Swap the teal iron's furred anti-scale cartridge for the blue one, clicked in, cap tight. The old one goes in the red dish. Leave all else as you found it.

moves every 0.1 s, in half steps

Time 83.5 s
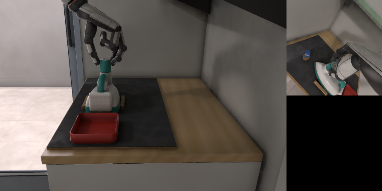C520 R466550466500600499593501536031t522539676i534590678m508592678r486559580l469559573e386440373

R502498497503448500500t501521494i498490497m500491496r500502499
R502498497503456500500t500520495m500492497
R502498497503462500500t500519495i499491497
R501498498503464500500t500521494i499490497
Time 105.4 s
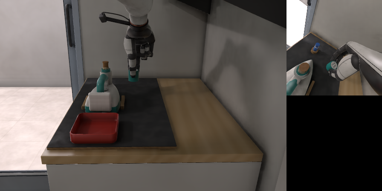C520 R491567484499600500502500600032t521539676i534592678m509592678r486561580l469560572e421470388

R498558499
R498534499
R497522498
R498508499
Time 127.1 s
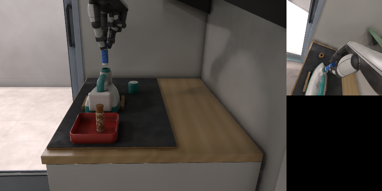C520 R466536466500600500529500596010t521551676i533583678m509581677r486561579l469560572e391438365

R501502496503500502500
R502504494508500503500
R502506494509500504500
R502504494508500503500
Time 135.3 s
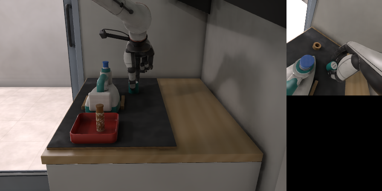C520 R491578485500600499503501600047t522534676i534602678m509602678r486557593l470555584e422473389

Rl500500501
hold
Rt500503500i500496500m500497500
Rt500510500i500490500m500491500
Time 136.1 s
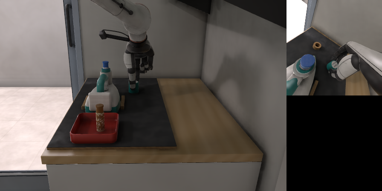C520 R491578485500600500503500600034t521540676i533595678m509596677r486557592l470555583e422473389

Rt503535488i498481495m499483494r500500496l501501496
Rm499483494r500500496l501501496
Rr500500496
Rt503532489i497484495r500501496l500501497
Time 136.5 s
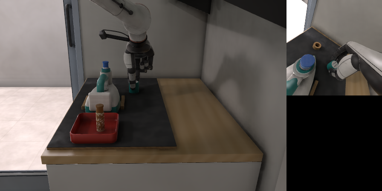C520 R491578485500600500503500600030t521542676i534592678m508595677r486557587l470556578e422473389

Rt503530489i497485495m500483494r500501496l500501497
Rt503528491i497486496m500485495r500501496l500501497
R500486497t503526491i498487496m500486495r499501496l500501497
R500470497t503526492
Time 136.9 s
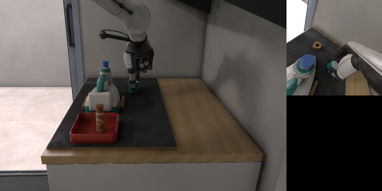C520 R491577485500600500503500600031t522542676i534593678m508595677r486558582l470558574e422473389

R498442499t502525492r499502498l500501498
R497422498i498488497m500487496l500501499
R494404495500498500500
R487396490t502524493r500502499
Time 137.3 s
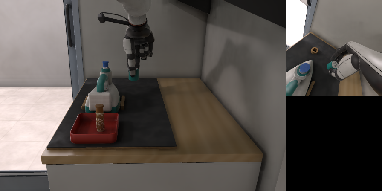C520 R490562484500600500503500600031t522542676i534593678m508595678r485560580l469559572e419467387

R476396482
R465406473t502523493
R451432462
R444460458499498502500t502523493
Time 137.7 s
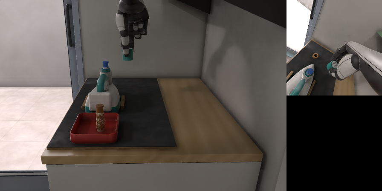C520 R483543479501600501502499600031t522542676i534593678m508595678r486561580l469559572e411454380

R457484467499486502500
R473494479499472502500
R484502488499464502500
R484502488499462502500
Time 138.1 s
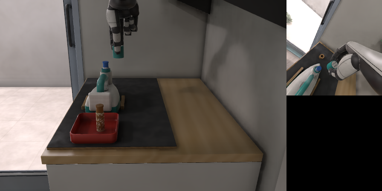C520 R476541474501600501485499599031t522542676i534593678m508595678r486561580l469559572e409451377

R485502486498464503500t502522494i498489497m501488496
R485500486499464502500
R484500488499464502500
R484500488499464502500
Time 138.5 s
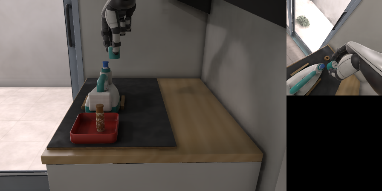C520 R473541472501600501460500591031t522541676i534592678m509595678r486561580l469559572e412455379

R485502486499464502500
R485502486499464502500t502522494
R485500486499464502500
R484500488498464503500t502521494m500489496
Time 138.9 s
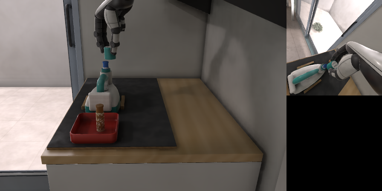C520 R470541469501600501439500579031t522541676i534592678m509595678r486561580l469559572e415459381

R484502488498464503500
R486502489499464502500
R487500490499472502500
R490500493497480500500
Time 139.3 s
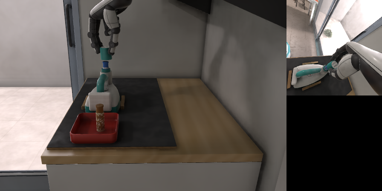C520 R467541467500600501419500559032t522541676i534592678m509595678r486561580l469559572e418464385

R494502495497488500500
R497502498499494502500
hold
hold
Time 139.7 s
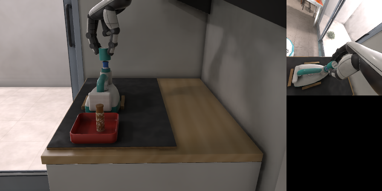C520 R466541466500600500416500554032t522541676i534592678m509595678r486561580l469559572e419466386

hold
R499504494
R500514493
R501526496
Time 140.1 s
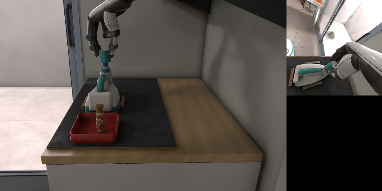C520 R467543466500600500416500554032t522541676i534592678m509595678r486561580l469559572e419466386

R500532497
R498528499
R498520499
R498514499
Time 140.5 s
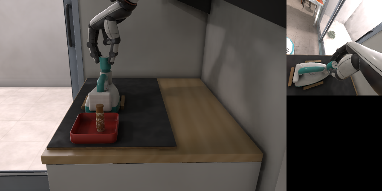C520 R467549466500600500416500554032t522541676i534592678m509595678r486561580l469559572e420467386

R500510497500504500500
R500504497500518500500
R497502498500538500500
R497500498501558498500t503522493
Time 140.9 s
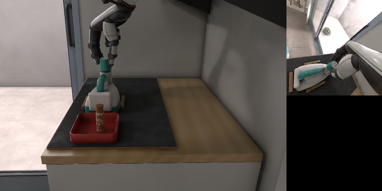C520 R467550466499600499428500570031t522541676i534592678m509594677r486561580l469559572e418463384

R497500498501570498500
R495500496501578498500
R495500496501582498500t503524493i497489497m499488496
R494500498501582498500t503526492i497488496
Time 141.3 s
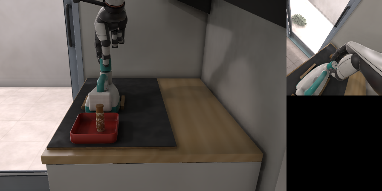C520 R466550466498600499479500598031t522541676i534592678m509594677r486561580l469559572e407449374

R494500498502580497500
R494500498501570496500m500487496
R495500496500558497500t503527491m500487495
R495500496500550497500t504528491i498487496m500486495
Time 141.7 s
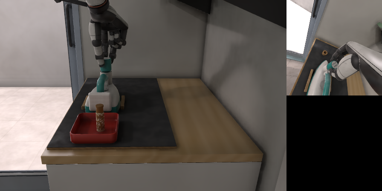C520 R466550466499600500529500596031t522541676i533592677m508595677r486561580l469559572e395441369

R495500496500544497500i498486496
R494502498498542499500m500485495
R495502496498538499500t503528491
R495502496498534499500
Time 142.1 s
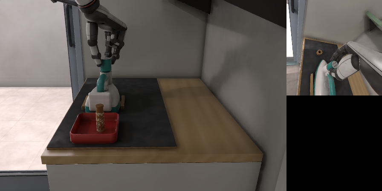C520 R466550466500600501556499583031t522542676i534593678m508595677r486561580l469559572e390438367

R495502496497532500500
R494502498497532500500
R494502498497532500500
R495502496498534499500t503527492
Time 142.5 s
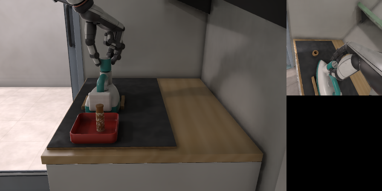C520 R465550466500600501572500569031t522542676i534593678m508595677r486561580l469559572e387438368

R495502496497538500500
R495502496497542500500
R497502498497546500500t503525492m500485495
R496502499497562500500
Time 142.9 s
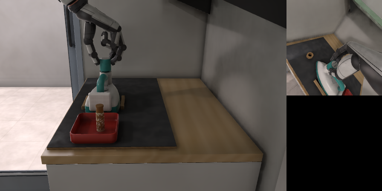C520 R465550467500600501590500544031t522542676i534593678m508595677r486561580l469559572e386438371

R497502500497578500500t502524493i497486496m500486495
R497502500497586500500
R497502500497584500500
R497502500497582500500
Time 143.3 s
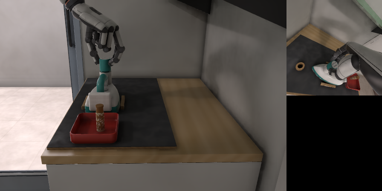C520 R465550467500600502598500478031t522542676i533593678m508595677r486561580l469559572e387444382

R497502500496580502500
R497502500498572503500
R497502500498558503500t501520494i498489497m501489496
R496502499499534502500t500508498i499495499m500495499
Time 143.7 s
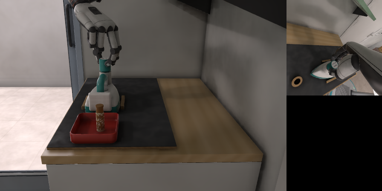C520 R466550467501600500576500435031t522542676i533593678m509595677r486561580l469559572e392455395

R496502499499512502500t500499500i500501500m499500500
Rm499501500
Rt500498500i500501500m500501500
Rt500498500i500501500m501502500
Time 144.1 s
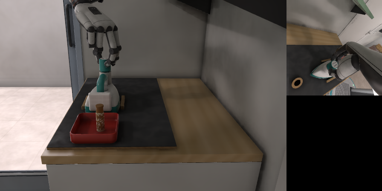C520 R466550468501600500575500434035t523540676i534596678m508597678r486561580l469559572e393457397

Rt500495500i499504500m501504500r500500501l500500501
Rt499489500i499510500m501510500r500500504l500499502
Ri499510500m500510500r500499506l501497507
Rm500504500r500495507l501498504
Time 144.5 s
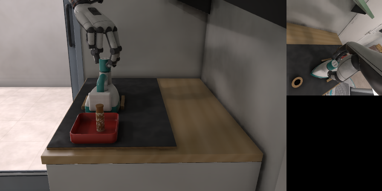C520 R465551468500600500575500434056t521529676i533606678m509608678r486560585l469557577e393457397

Ri501500500m500498500r500497508l501498507
R500498497500484500500r500500505l501499506
R500498497500464500500r500501505l501499506
R499496494500444500500i500499500r500500503
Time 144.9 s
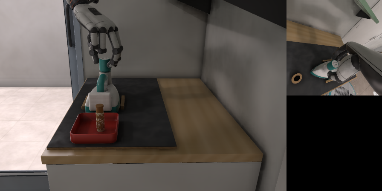C520 R465551468500600499586500448056t521528676i534605678m509605678r486558592l470555584e391454394

R499496494501428498500
R499496494501422498500r500499501
R499496494503422500500
R500496493503422500500
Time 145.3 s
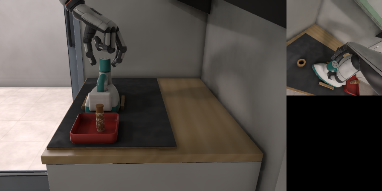C520 R465551467500600499600500504055t521528676i534605678m509605678r486557594l470555585e387444381

R500496493503422500500
R501494496503432500500
R501496496503446500500
R501496496503452500500
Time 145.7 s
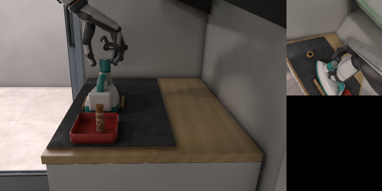C520 R465551466500600499587501549055t521528676i534605678m509605678r486557594l470555585e386439372

R501496496503456500500
R502496497503462500500
R501498496502466501500
R502496497502468501500
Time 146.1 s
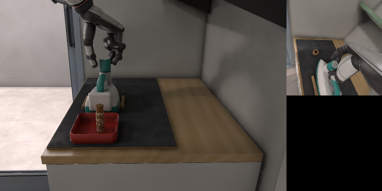C520 R465551466500600499569501572055t521528676i534605678m509605678r486557594l470555585e387438369

R502496497502468501500
R501498498502468501500
R500498497503468502500
R501496498503466502500
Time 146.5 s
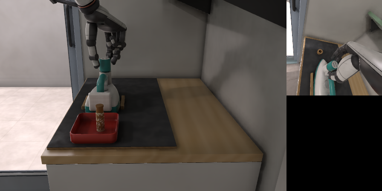C520 R465551466500600499550501587055t521528676i534605678m509605678r486557594l470555585e390439368

R501496498502464501500
R501498498502458501500
R501498498502450501500
R501496498502446501500
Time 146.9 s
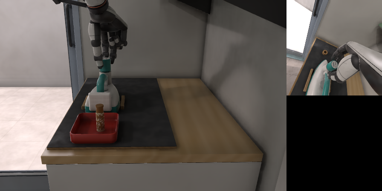C520 R466551466501600499518501598055t521528676i534605678m509605678r486557594l470555585e395441369

R501496498502438501500
R501498498502428501500
R501498498500422503500
R501498498500422503500
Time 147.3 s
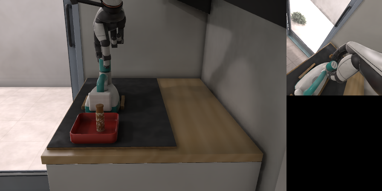C520 R466551466502600500464501593055t521528676i534605678m509605678r486557594l470555585e405448374

R500500500499422504500
R498500499499422504500
R500500497498434503500
R500500497498450503500
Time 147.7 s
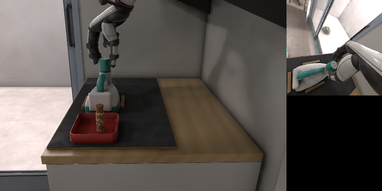C520 R466551466501600501425500566055t521528676i534605678m509605678r486557594l470555585e416461383

R498500499498470503500
R498500499499486502500
R498498499499496502500
hold
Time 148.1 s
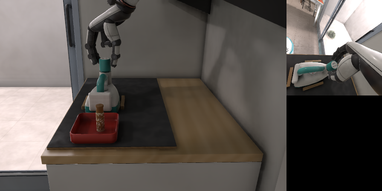C520 R466551466500600501416500554055t521528676i534605678m509605678r486557594l470555585e419467387

hold
Rt500501500i500498500m500499500
R498498499t500507500i500492500m500493500
Rt500511500i500488500m500488500
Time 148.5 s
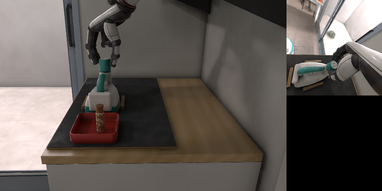C520 R466551467500600500416500555047t522532676i534600678m509601678r486557594l470555585e419467387

Rt500511500i500488500m500488500
Rt500508500i500494500m500495500
Rt500501499
Rt501515496i498492497m500494497r500500497l500500498
Rt502527491i498486495m499487494r500500496l501500496
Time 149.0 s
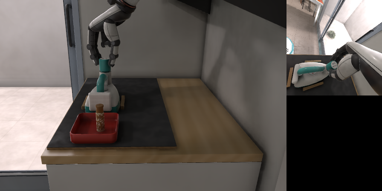C520 R466551467500600500416500555033t522538676i534592678m509593678r486557593l470555584e419467387

Rt503530490i498485495m499486494r500500496l501501496
R498498499500514500500t503532490i498483495m499485495r500500496l501501496
R498496499500534500500t503532490m500485495r500500496l501501496
R498496499500554500500r500501496
